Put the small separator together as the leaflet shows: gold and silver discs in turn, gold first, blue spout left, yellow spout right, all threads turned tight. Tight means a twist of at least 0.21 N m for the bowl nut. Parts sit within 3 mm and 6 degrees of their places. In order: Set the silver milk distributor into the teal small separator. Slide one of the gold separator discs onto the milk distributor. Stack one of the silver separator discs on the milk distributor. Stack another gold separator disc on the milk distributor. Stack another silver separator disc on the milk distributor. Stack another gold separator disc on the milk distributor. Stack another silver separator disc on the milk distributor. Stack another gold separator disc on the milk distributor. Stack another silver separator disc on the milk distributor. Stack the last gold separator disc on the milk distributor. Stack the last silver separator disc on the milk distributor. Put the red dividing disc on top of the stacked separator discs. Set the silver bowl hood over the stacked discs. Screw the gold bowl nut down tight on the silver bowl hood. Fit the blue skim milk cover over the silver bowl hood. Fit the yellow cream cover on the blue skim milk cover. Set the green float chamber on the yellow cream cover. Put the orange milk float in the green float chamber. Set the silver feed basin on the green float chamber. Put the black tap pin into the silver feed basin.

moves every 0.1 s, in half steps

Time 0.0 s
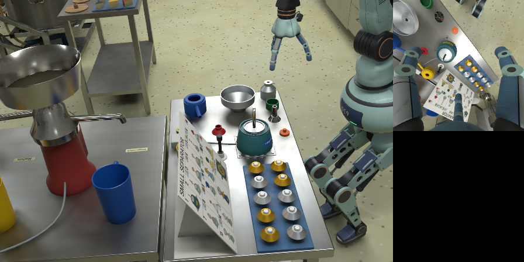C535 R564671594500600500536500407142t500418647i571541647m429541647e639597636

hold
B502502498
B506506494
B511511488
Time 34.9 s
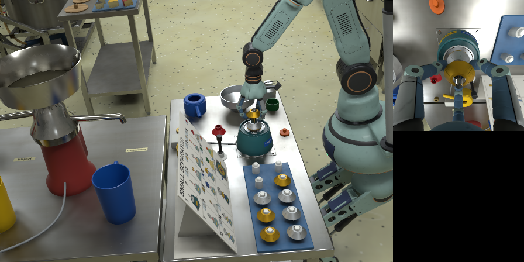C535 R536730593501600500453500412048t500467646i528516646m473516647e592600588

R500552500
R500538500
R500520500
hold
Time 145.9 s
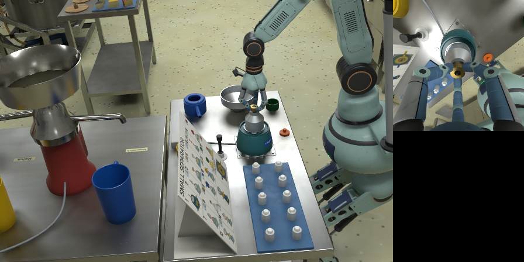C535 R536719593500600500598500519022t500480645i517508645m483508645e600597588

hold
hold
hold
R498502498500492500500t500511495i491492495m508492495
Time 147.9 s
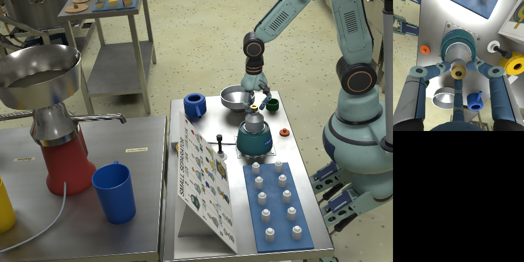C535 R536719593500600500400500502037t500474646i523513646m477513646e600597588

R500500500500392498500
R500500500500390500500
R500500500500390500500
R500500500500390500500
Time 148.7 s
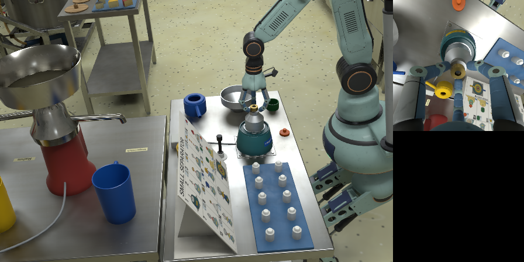C535 R536719593500600500505500400037t500474646i523513646m477513646e600597588

R500500500500392500500
R500500500500390500500
R500500500500390500500
R500500500500390500500
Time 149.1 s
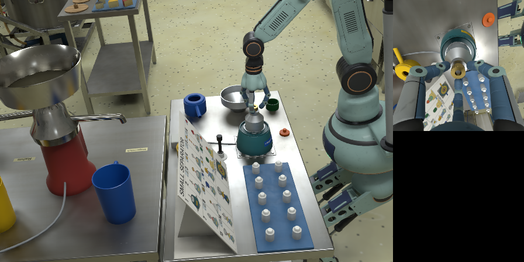C535 R536719593500600500577500436037t500474646i523513646m477513646e600597588

R500500500500396500500
R500500500500436500500
R500500500500476500500
hold
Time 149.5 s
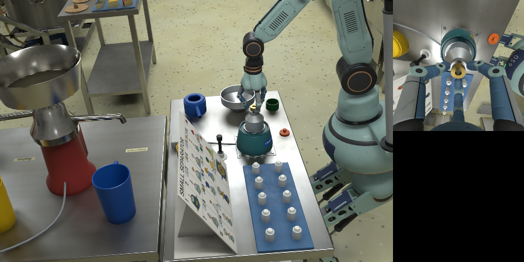C535 R536719593500600500595500470037t500474646i523513646m477513646e600597588

hold
Rt500505500i495497500m504498500
Rt500511500i490494500m510495500
Rm510495500
Rt500504498i493496497m507496497
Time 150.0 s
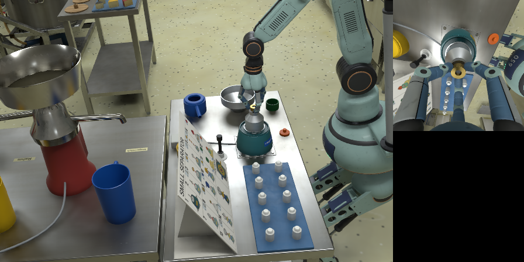C535 R536719593500600500595500470024t500480647i518510647m483510647e600597588

Rt500510494i486492491m512493492
Rt500516491i479488486m519489487
R500498500500508500500t500513494i483490490m515491491
R500498500500546500500
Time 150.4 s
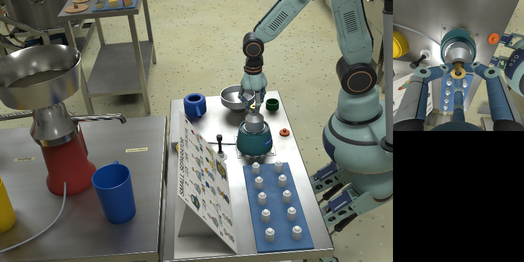C535 R536719593500600500595500468022t500480646i517510646m484509645e600597588

R500498500500588500500
R500498500500608500500m514491492
R500498500500612500500t500514493i482490489m515490491
R500498500500610500500t500516492i480488488m517489489
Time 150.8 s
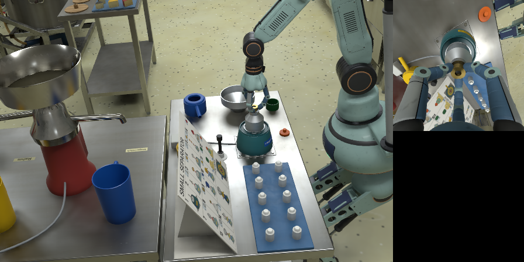C535 R536719593500600500548500412022t500480646i517509646m484509645e600597588

R500498500500610500500t500518491i478487486m520487487
R500498500500610500500t500518490i477486484m521487486
R502498500500610500500
R502498500500612500500
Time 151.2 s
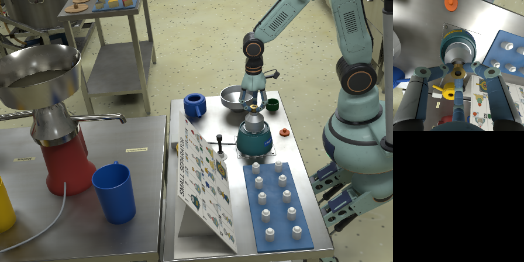C535 R536719593500600500468500405022t500481645i516509645m484510645e600597588

R502498500500612500500
R502498500500612500500
R502498500500610500500
R502496500500610500500
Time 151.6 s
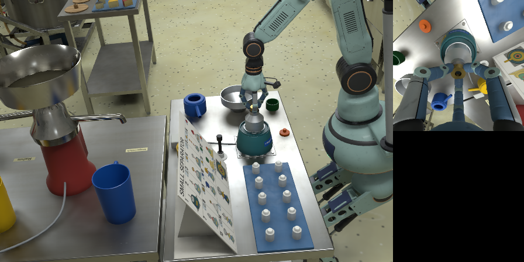C535 R536719593500600500408500460021t500481645i516509645m484510645e600597588

R502496500500612500500
R502498500500612500500
R502498500500610500500
R502496500500612500500
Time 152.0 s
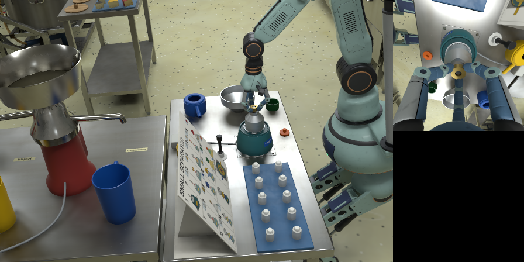C535 R536719593500600500409500540021t500481645i517509645m485510645e600597588

R502496500498612500500i477486485m520485486
R502498500500612500500
R502498500500610500500
R502496498500612500500
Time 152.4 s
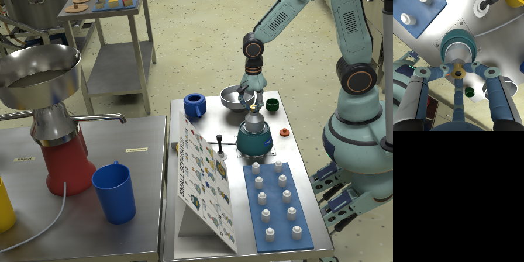C535 R536719593500600500469500595021t500481645i517510645m485510645e600597588

R502496498500610500500
R502498498500610500500
R502498498500612500500
R502496498500612500500
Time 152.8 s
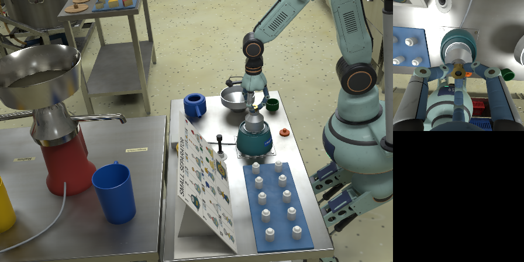C535 R536719593500600500549500587021t500481645i517510645m485510645e600597588

R502496498500612500500
R500498498500612500500
R500496498500604500500
R500496500500564500500
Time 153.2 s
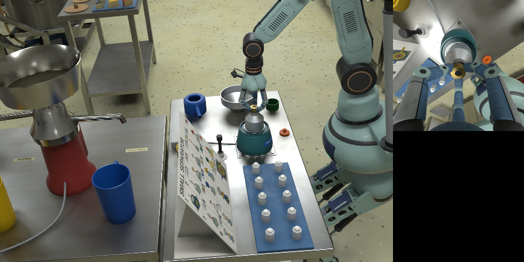C535 R536719593500600500597500524022t500481645i517509645m485509645e600597588

R500498500500524500500
Rt500516492i480487487m517487489
Rt500512495i484490491m512489493
hold
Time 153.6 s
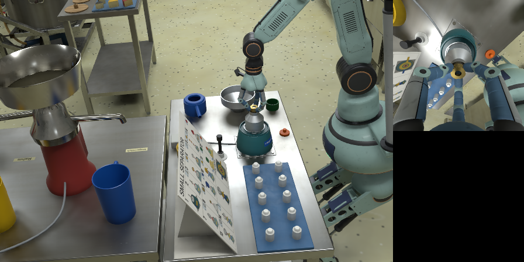C535 R536719593500600500599500514022t500481645i517509645m484509645e600597588

hold
R500498498500494500500t500507497i492495496m507495496
R500498498500480500500t500501500i499500500m501500500
R500498498500444500500t500498500i502501500m499501500
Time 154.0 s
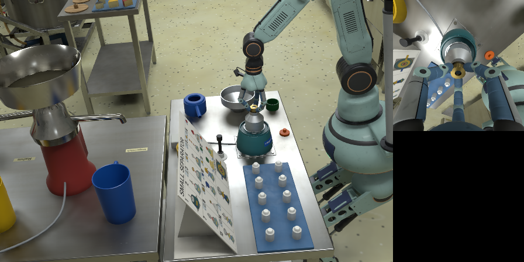C535 R536719593500600500598500520024t500480646i517510646m484509646e600597588

R500498500500408500500t500496500i503501500m497502500
R500498500500392500500i503501499
R500498500500392500500
R500500500500390500500
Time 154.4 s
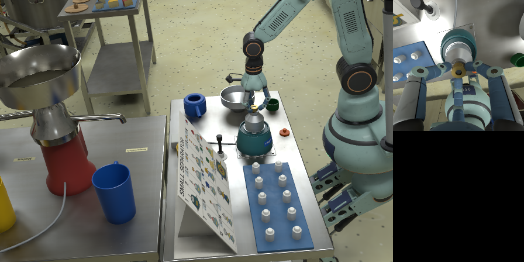C535 R536719593500600500558500581030t500476646i520511645m481511646e600597588

R500500500500390500500t500499500i502501500m497502500
R500500500500392500500t500498501i502501501m497502501
R500500500500392500500i502501501m497502501
R500500500500390500500i501501501m498501501
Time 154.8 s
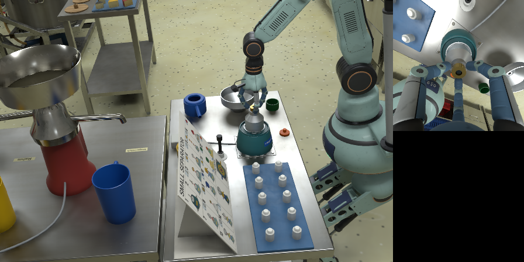C535 R536719593500600500480500598035t500474647i522512646m478513646e600597588

R500500500500390500500t500499500
R500500500500390500500
R500500500500392498500
R500498500500392498500
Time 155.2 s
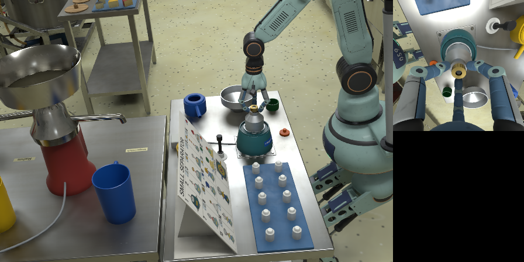C535 R536719593500600500415500553037t500473647i523513646m477513647e600597588

R500498500500390500500
R500500500500390500500
R500500500500390500500
R500500500500390500500
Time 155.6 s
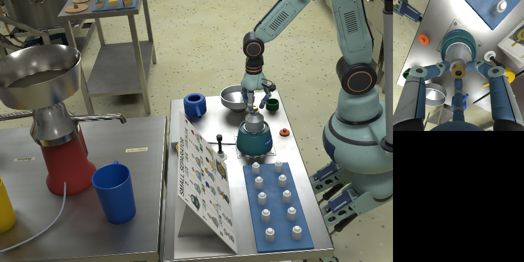C535 R536718593500600500404500473037t500473647i523513646m477513647e600597588

R500500500500390500500
R500500500500392498500
R500500500500390498500
R500500500500390500500
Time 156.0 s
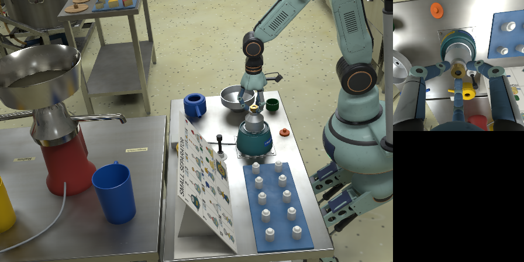C535 R536718593500600500454500411037t500473647i523513646m477513647e600597588

R500498500500390500500
R500498500500390500500
R500500500500390500500
R500500500500390500500
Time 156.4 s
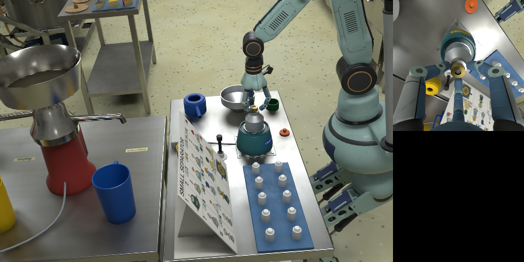C535 R536718593500600500534500406037t500473647i523513646m477513647e600597588

R500500500500390500500
R500500500500392500500
R500500500500398500500
R500498500500436500500
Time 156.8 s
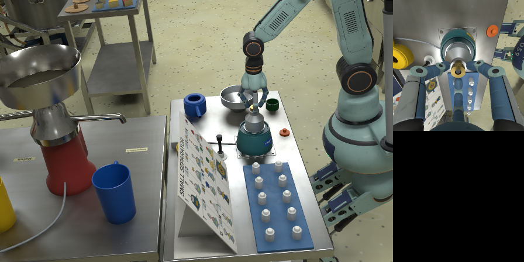C535 R536718593500600500591500459037t500473647i523513646m477513647e600597588

R500498500500476500500
R500500500
hold
Rt500506500i495497500m505497500
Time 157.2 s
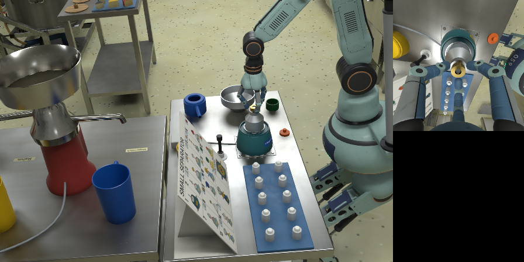C535 R536718593500600500595500469037t500473647i523513646m477513647e600597588

Rt500504499i498499499m502499499
Rt500509497i489494495m511494495
Rt500505500i496498500m504498500
Rt500498501i498499501m502499501
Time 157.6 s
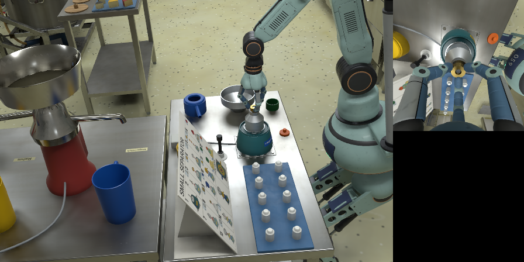C535 R536718593500600500595500469025t500479646i518510646m483510645e600597588

Rt500503499i497498499m503498499
Rt500512494i486492492m514492492
Rt500520490i477487485m522487485
R500500500500508500500t500519490m522487485
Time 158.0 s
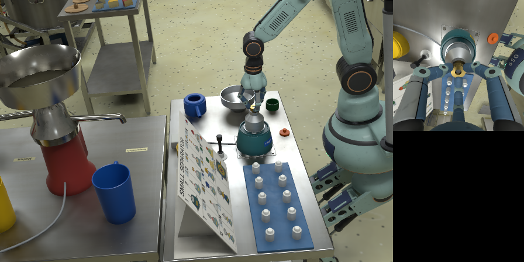C535 R536718593500600500595500468022t500480645i516509645m484509645e600597588

R500498500500546500500
R500498500500586500500
R500498500500608500500m521487486
R500498500500610502500
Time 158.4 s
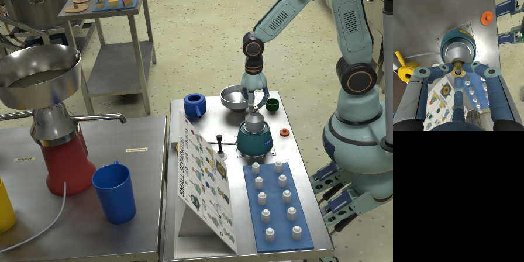C535 R536718593500600500557500418022t500480645i517508645m485510645e600597588

R500498500500610502500
R500498500500612500500
R500498500500612500500
R502498500500610500500i477490486
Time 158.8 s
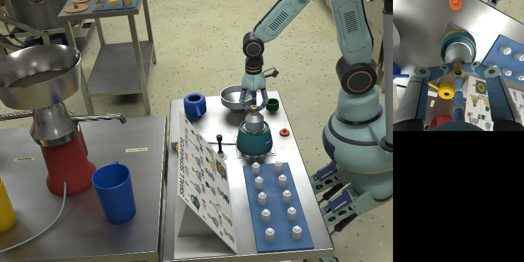C535 R536718593500600500478500403022t500480645i517508645m485510645e600597588

R502498500500610500500
R502498500500610500500
R502498500500612500500
R502498500500612500500
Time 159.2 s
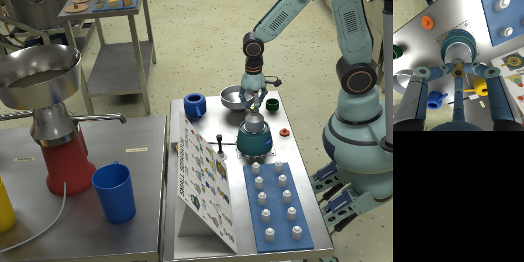C535 R536719593500600500413500451022t500481645i516509645m484510645e600597588

R502498500500610500500
R502498500500610500500
R502498500500610500500
R502498500500610500500t500516492m521485486
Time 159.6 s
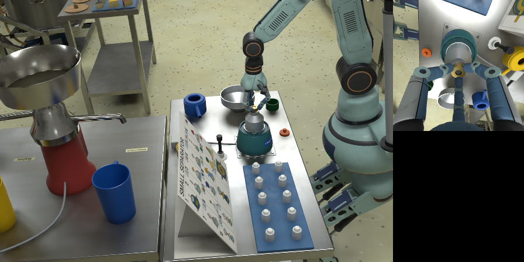C535 R536719593500600500405500531022t500481645i516509645m484510645e600597588

R502498500500610500500
R502498500500610500500
R502498500500612500500
R502498500500610500500
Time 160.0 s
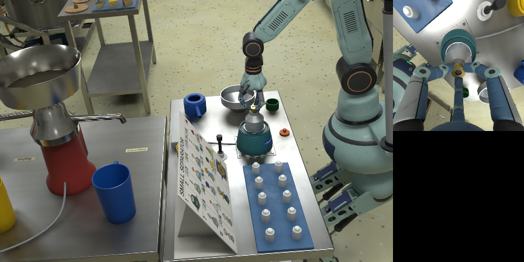C535 R536719593500600500459500591022t500481645i516509645m484510645e600597588

R502498500500612500500
R502498500500612500500
R502498500500612500500
R502498498500612500500
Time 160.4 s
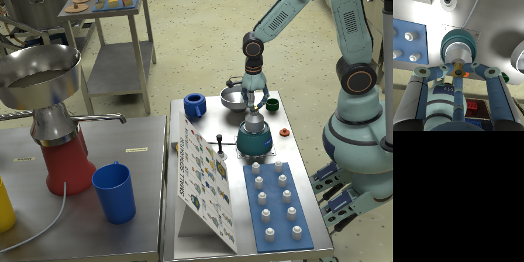C535 R536719593500600500540500592022t500481645i516509645m484509645e600597588

R502498498500610500500
R502498500500610500500
R502498498500610500500
R502498498500604500500
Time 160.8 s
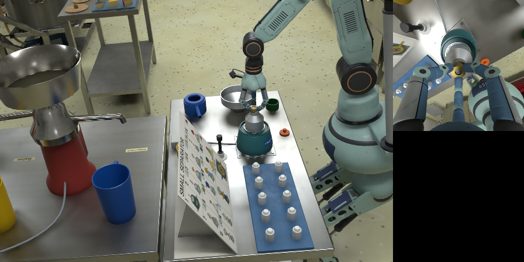C535 R536719593500600500594500533022t500481645i516509645m484509645e600597588

R502498498500564500500
R500498498500524500500i477491486
hold
hold
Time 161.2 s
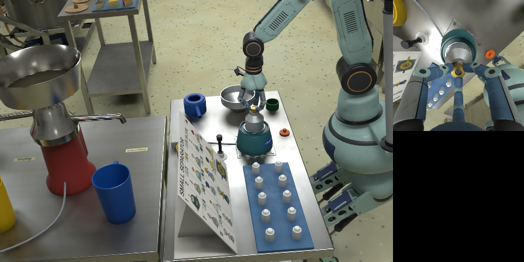C535 R536719593500600500599500514022t500481645i516509645m484509645e600597588

R502498498500490500500t500513494i482493490m516489490
R502498498500476500500t500504498i494497497m506496497
R500498498500442500500t500499500i501500500m499501500
R500498498500408500500t500497500i503501500m498502500
